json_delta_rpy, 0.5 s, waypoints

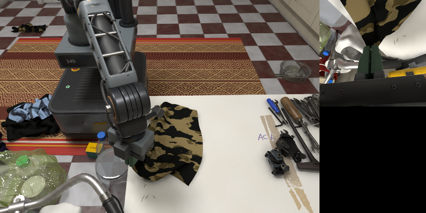R 624 237 489, 9 -5 -99, 48 88 0, 2. Camera 909 313 983, -69 -1 -73, 0 100 -1

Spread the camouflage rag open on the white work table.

{"arm": {"position": {"x": 19.9, "y": -1.1, "z": -42.5}, "rotation": {"roll": 4.3, "pitch": -5.9, "yaw": 15.3}, "grip": 0.00}}
